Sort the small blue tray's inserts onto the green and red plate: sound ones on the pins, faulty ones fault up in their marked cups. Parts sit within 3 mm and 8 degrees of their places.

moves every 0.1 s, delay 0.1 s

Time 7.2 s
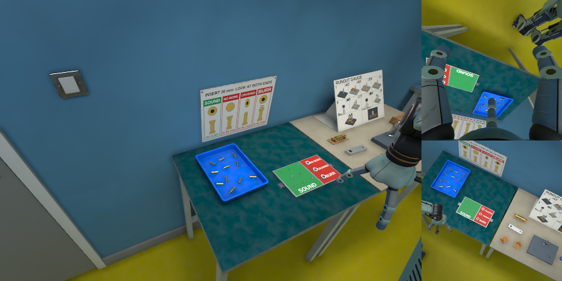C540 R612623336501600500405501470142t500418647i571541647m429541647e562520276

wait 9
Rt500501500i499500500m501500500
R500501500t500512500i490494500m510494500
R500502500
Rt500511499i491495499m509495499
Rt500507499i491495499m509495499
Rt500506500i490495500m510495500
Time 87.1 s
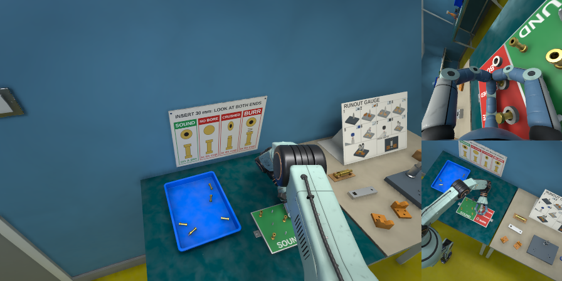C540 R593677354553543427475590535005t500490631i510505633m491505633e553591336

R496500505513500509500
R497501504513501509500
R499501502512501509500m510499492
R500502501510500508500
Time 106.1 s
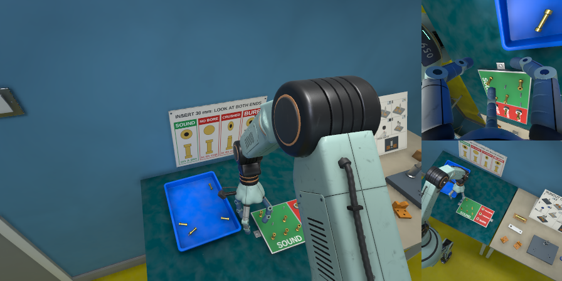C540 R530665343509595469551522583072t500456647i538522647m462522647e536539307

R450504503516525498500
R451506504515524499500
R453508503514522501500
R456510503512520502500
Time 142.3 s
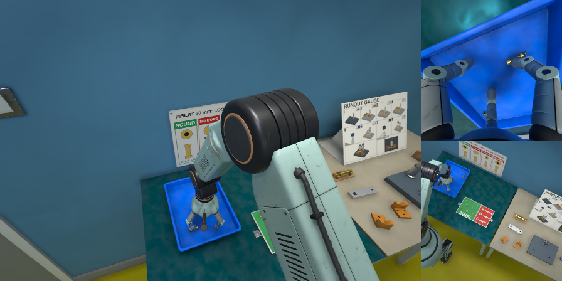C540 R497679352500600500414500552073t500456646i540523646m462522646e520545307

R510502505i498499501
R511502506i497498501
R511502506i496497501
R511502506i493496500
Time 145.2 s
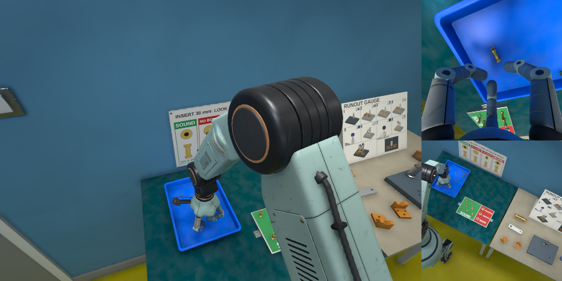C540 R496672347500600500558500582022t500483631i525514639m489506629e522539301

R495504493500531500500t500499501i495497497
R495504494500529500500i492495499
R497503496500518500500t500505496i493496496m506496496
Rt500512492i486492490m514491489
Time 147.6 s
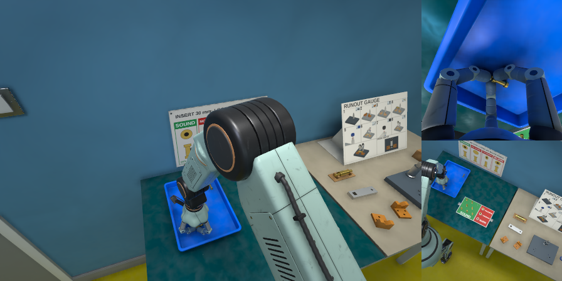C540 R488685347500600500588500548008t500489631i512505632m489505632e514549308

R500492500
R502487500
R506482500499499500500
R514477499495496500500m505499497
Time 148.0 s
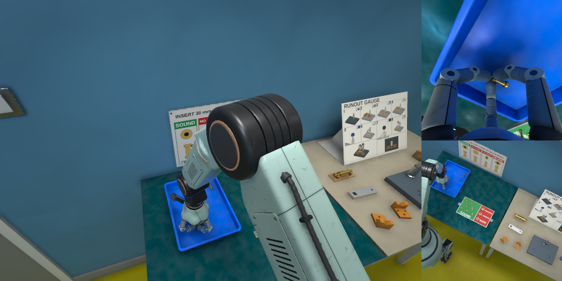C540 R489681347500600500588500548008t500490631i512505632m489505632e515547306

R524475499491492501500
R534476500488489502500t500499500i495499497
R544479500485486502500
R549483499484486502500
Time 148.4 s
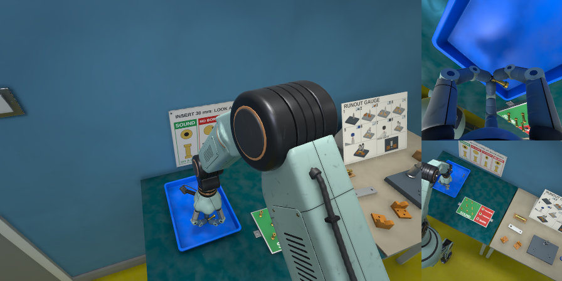C540 R501670346499599486581509558008t500489631i512505632m489505632e523541304

R551487499483486503500t500501499
R552490499483486504500
R553493500483486505500
R553495499484487505500
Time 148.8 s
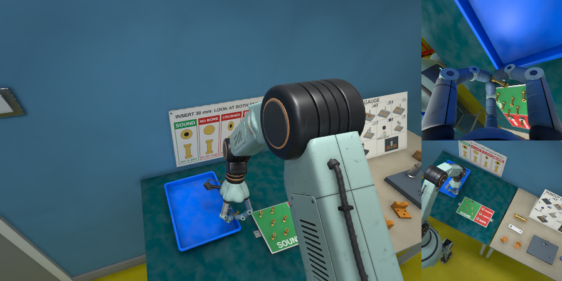C540 R523665345499593462565529570008t500489630i512505632m489505632e534542309

R553497499484487506500
R554499499484487507500
R555500499484488508500
R554502499484488508500
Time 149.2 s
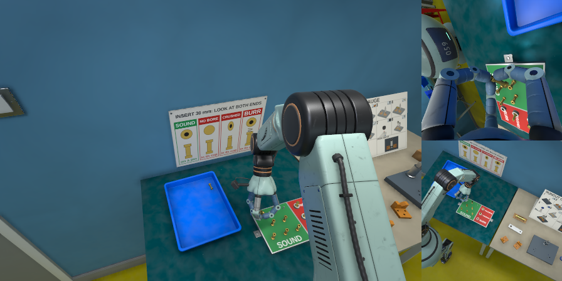C540 R550663343499579439545555571008t500489630i512505632m489505632e548552319

R553504499483488509500
R554506499483489510500
R554507499483490511500
R551509498483490511500
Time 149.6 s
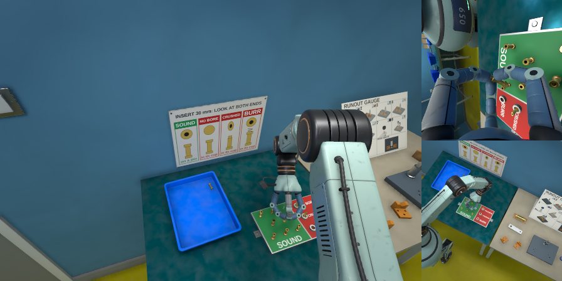C540 R570664342498564423526574562008t500489630i512505632m489505632e557563326

R545511498485491511500
R539514499486492510500
R531515499488494509500
R521515499491496506500
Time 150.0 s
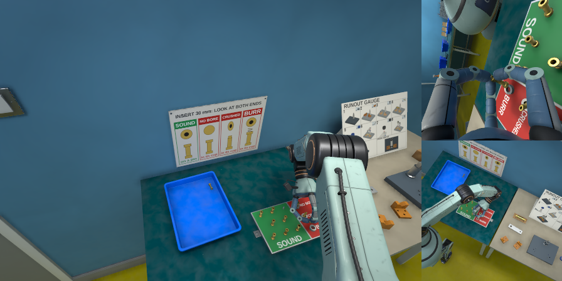C540 R589668341499546411506589546008t500489630i512505632m489505632e569582332

R512514499494497504500
R505510500
hold
hold
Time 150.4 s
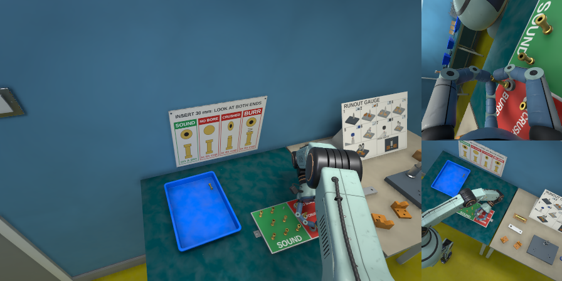C540 R594673341499539408500592539008t500489630i512505632m489505632e573594334

R500500500
hold
R502501498
R503501496
hold
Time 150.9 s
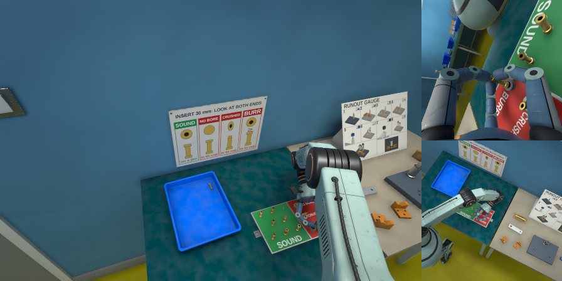C540 R594673341499539408500592539008t500489630i512505632m489505632e573594334

hold
R500500500
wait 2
R500500501
R499501501
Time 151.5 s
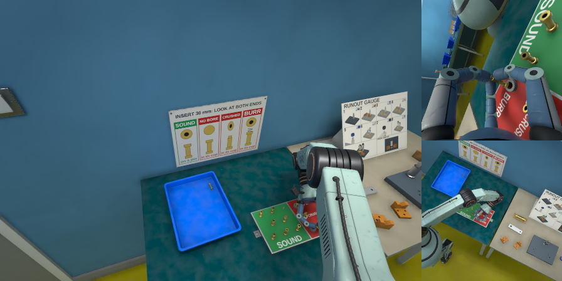C540 R594673340499539408500592539008t500489630i512505632m489505632e573593334

R499502501
R500502500
R500504500
R500505499i494499497
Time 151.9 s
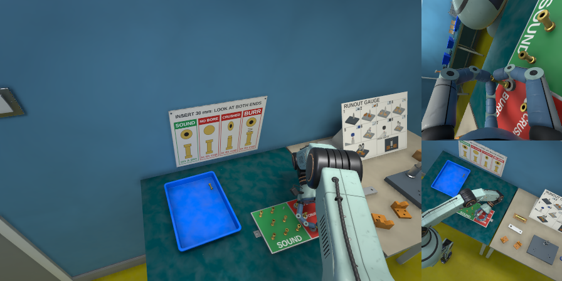C540 R594674340499539408500592539008t500489630i512505632m489505632e573595334

R500505500
R500504500
hold
hold
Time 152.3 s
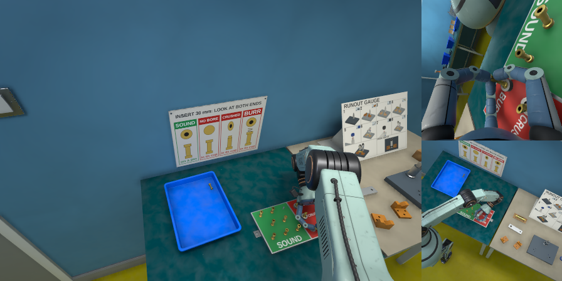C540 R594676340499539408500592539008t500489630i512505632m489505632e573596334

hold
R500500503
R500500506501500499500
R500500507m506499497
R500500506501500500500t500500501
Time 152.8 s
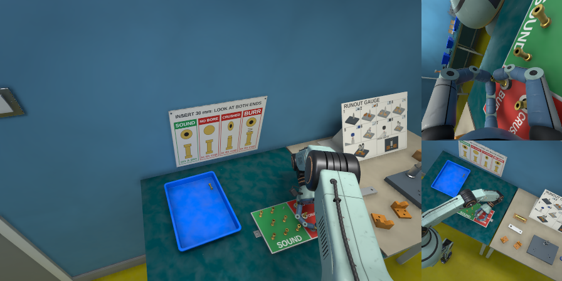C540 R594676342500540408501592540008t500489630i512505632m488505632e573597334

R500501504502500500500
R500501502
R500500501501500500500t500501500
Ri495499497
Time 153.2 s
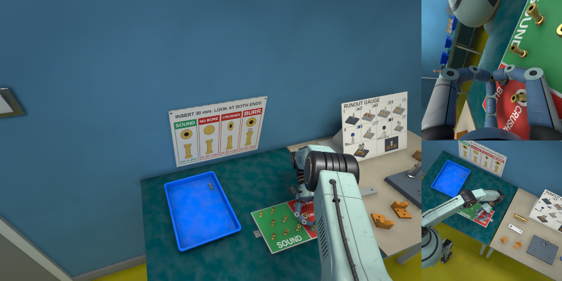C540 R594676343500541409501591541008t500489631i511505632m488505632e573597334

hold
Ri496499497m505499496
hold
hold
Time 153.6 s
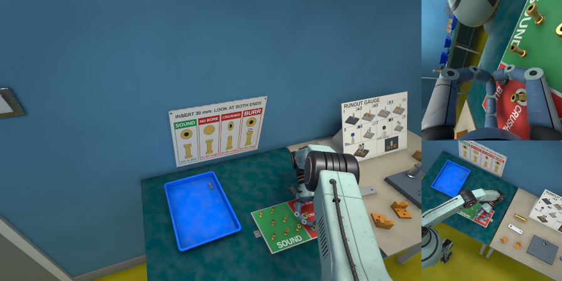C540 R594676343500542409501591542008t500489631i511505632m488505632e573597334

Rt500499500i498499499m503499499
Rt500499500i500500501m500500501
Rt500498500i502501500m498501500
Rt500496500i504502500m496502500
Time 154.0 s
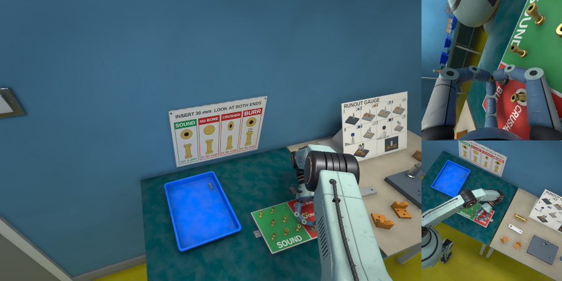C540 R594676343500542409501591542009t500488631i512505632m488505633e573597334

hold
Rt500496501i503502500m497502500
Ri501502500m499502500
Rt500498501
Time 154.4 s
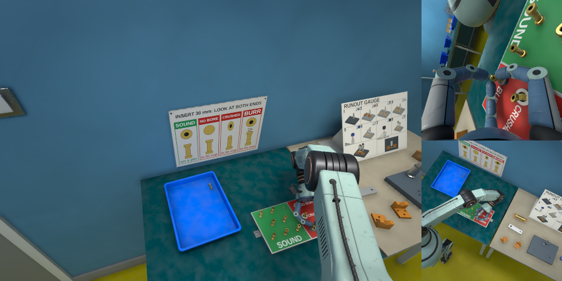C540 R594676343500542409501591542018t500483632i515508632m484508632e573597334

hold
hold
R500494501
R499487502
R496483503502499502500
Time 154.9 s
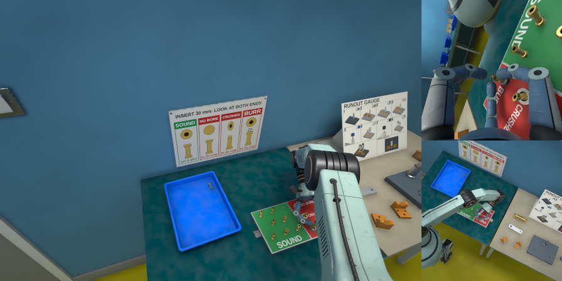C540 R594674344500542409501591542019t500483632i515509632m484509633e573596334

R490482505503497505500t500494500i505503500m495503500
R480482509507494512500t500484502i516509504m485509504
R469482513510490519500t500481510i520511513m481511513
R460484516513486522500t500480514
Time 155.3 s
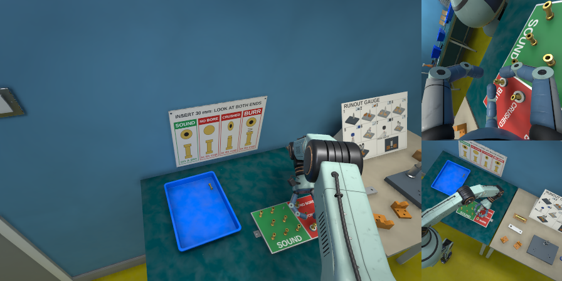C540 R588667347500549413486586549038t500473634i523513635m476513635e570587333

R455487518514484523500i511506509m489506509
R452489520515483524500
R452492520515482523500
R452494520514481521500
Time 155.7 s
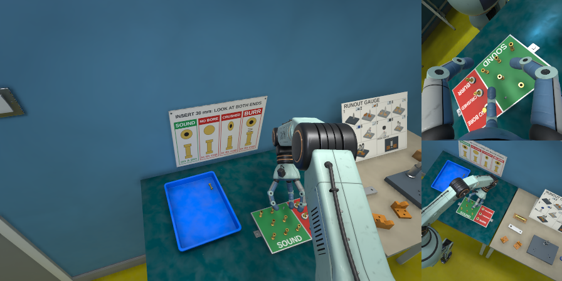C540 R568662355501566425446563556071t500457647i538521646m462521646e559574331

R452496520514480520500t500499499
R452497520514479519500
R452498520515478517500
R452499520515477516500
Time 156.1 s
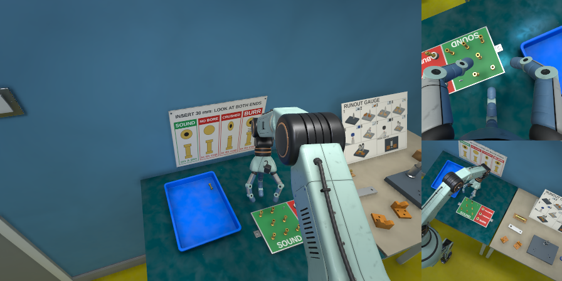C540 R547661365501581441415532542072t500456646i538522646m462522647e548566328

R453500519514477515500
R451501520514475514500
R452503520515474512500
R453504520515474511500
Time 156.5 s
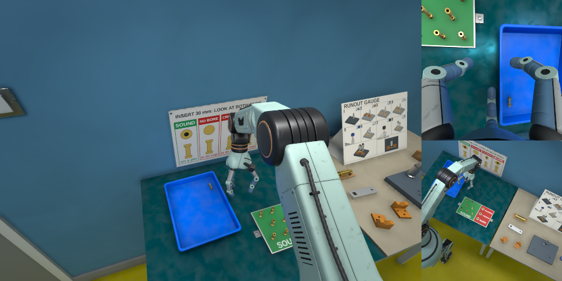C540 R525661374501592460401506511072t500456646i538522646m462522647e537562324

R453505519515473510500
R454507519515472508500
R457509518515472506500
R461511516515473505500
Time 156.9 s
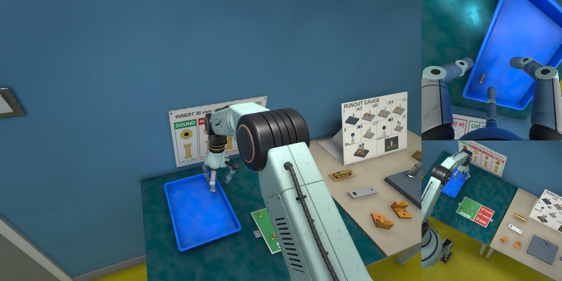C540 R505664384501598481405495469072t500456646i538522646m462522647e528561322

R467513513513476503500
R477514509510482502500
R486515506507488501500
R494510503
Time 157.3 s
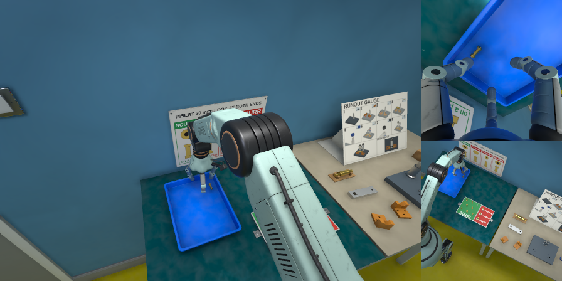C540 R492670389500600498420499440072t500456646i538522646m462522647e521563320

R499504501501499500500
R501500500
hold
R501500500500501500500
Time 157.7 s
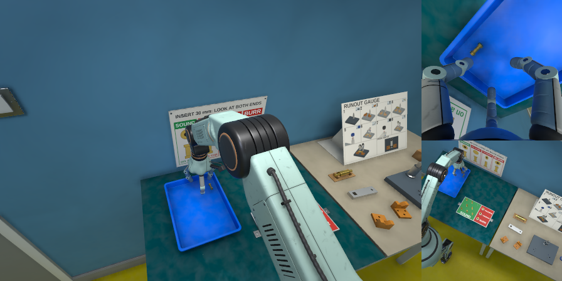C540 R491671390501600500422500438072t500456646i538522646m462522647e519564321

R503504502500508500500
R506509503500516500500
R508511504501520500500
R508511503501519500500
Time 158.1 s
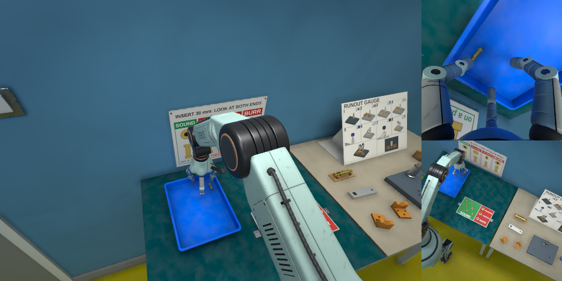C540 R493674390500600500413500451072t500456646i538522646m462522647e520565321

R505513502500512500500
R502514501
R501512501
R500509500
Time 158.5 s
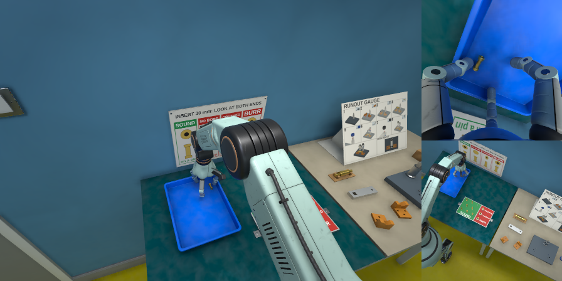C540 R495679391500600500407500464072t500456646i538522646m462522647e521568323

R496504498
R492501497
R491500496
R491500496
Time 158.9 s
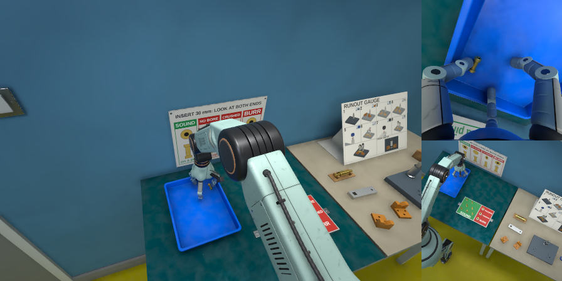C540 R493681391500600500407500464072t500456646i538522646m462522647e520569323

R491500497
R491500497
R491500496
R491500496
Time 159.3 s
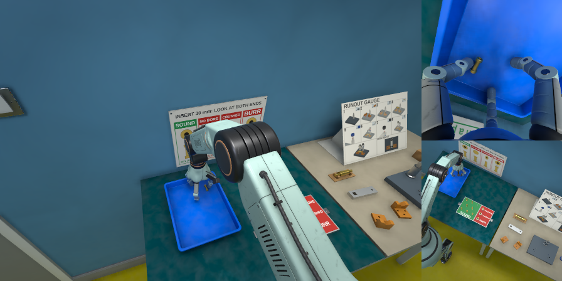C540 R489681389500600500407500464072t500456646i538522646m462522647e518569323

R493500497
R495500498
R497500499
hold
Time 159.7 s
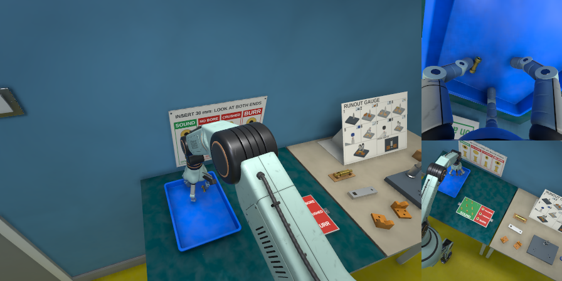C540 R486681388500600500407500464072t500456646i538522646m462522647e516569322

hold
hold
hold
hold
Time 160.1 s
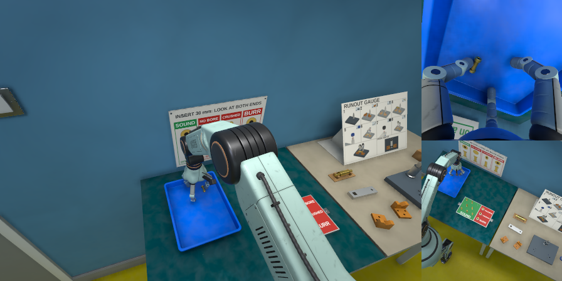C540 R486681388500600500407500464072t500456646i538522646m462522647e516569322

hold
hold
R500499500
R500494500
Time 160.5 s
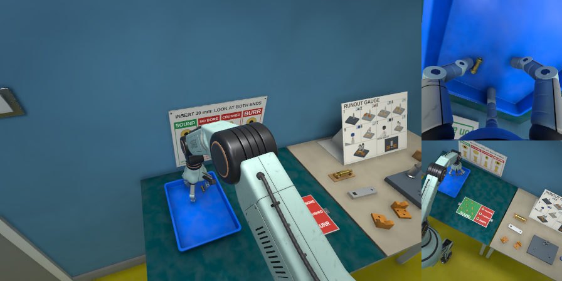C540 R486681388500600500407500464072t500456646i538522646m462522647e516569322

R501488501500502500500t500504496i494497493m505497493
R504483501500511500500t500510492i489494486m510494486
R507482501500522500500t500512487i490494487m510495487
R508486501500528500500t500512490i491495493m509495492
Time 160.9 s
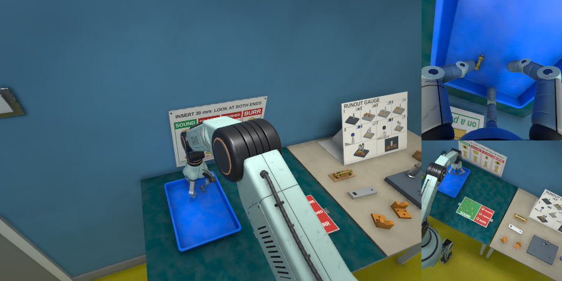C540 R487675388500600500403500475055t500463641i530517637m470517637e517567321

R507491502500529500500i491495498m509495498
R507493502500530500500i489494499m511494499
R507495501499530500500t500502500i495497500m506497500
R507497501499530500500t500505500i495497500m505497500
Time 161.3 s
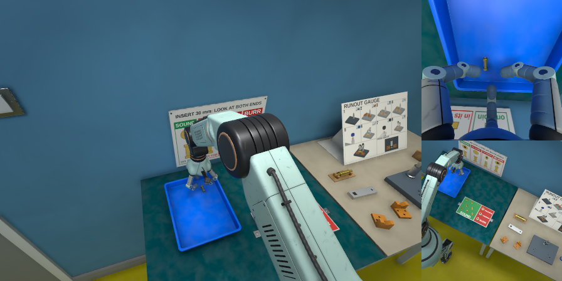C540 R490671389500600501402500519032t500472633i519511633m481511633e519563320

R506499501500530499500t500507500m503498500
R506500501500530499500
R507501502500529500500t500504500
R507502502500529500500t500500499i498499499m502499499
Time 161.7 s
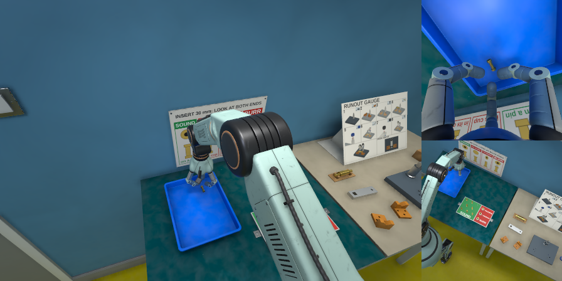C540 R493671389500600500420500561023t500479633i516509633m484509633e520562320

R507503501500530500500t500504497i493496496m506496496
R508505501500531500500t500501499i498499499m502499499
R508505502500528500500t500504498i495497497m504498497
R505503501500517500500t500500501i504502502m497502502
